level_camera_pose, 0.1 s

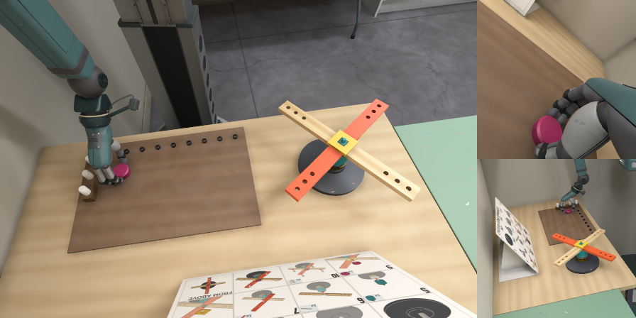R -346 581 323, 0 100 0, -9 0 -100, 39, tips 15 18 124, 24 72 125, 6 71 125. Base. Camera 605, -4 86 52, 100 5 0
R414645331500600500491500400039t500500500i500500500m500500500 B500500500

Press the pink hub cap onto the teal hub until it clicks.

R414645331500600500491500400021t503533490i498485497m500488495
